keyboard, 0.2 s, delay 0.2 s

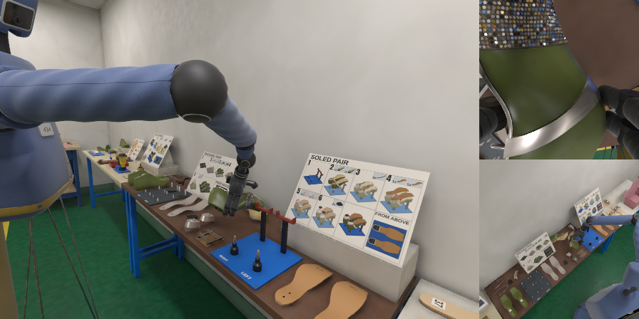R -32 410 1020, -24 88 40, -11 39 -91, 87, tips 0 -56 176, 15 49 178, -15 57 177. Base. Camera 537, 1 19 98, 100 -3 0

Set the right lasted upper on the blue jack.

> d6 r7 s19 i9 q7 x15
